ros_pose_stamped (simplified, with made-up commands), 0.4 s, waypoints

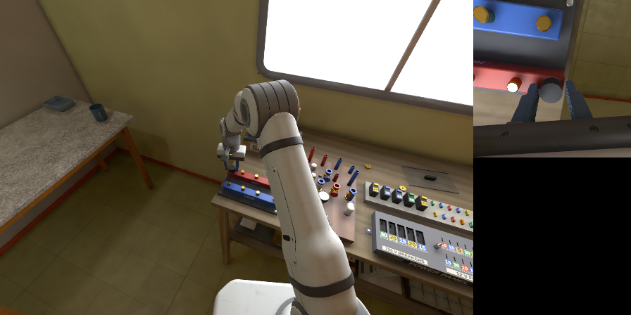R 624 225 35, -1 0 -100, 9 100 0, 36. Base. Camera 4 156 743, 69 5 -72, 8 -100 0
pose: {position: {x: 0.6240, y: 0.2250, z: 0.0355}, orientation: {x: -0.047, y: -0.999, z: 0.002, w: 0.004}}
gripper: {position: 0.0355}
base: {forward: 0.0000, left: 0.0000, turn_left: 0.000}

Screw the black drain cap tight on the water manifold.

pose: {position: {x: 0.6231, y: 0.2250, z: 0.0362}, orientation: {x: 0.105, y: -0.994, z: 0.003, w: 0.004}}
